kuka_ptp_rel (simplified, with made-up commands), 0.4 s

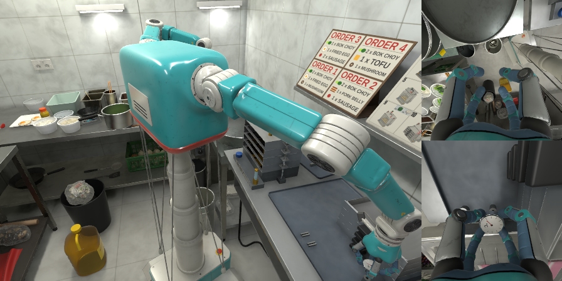R joints 9 88 -58 69 111 -44 45, 230 -709 80, 0 0 -100, 33 -94 0, 36, tips 0 -24 123, 24 0 123, 0 25 123, -25 0 123. L joints 80 84 -83 127 -85 76 -18, 359 324 322, 0 0 -100, 24 -97 0, 40, tips 0 26 123, 26 0 123, 0 -27 123, -27 0 123. Torso joints 659. Base. Camera -358 -780 746, 48 71 -52, 82 -57 -2

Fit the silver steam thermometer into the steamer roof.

R: PTP_REL {A1 -0.51, A2 12.78, A3 -0.54, A4 25.71, A5 -8.68, A6 5.09, A7 20.77}
R: GRIP(21.3)
L: GRIP(39.5)
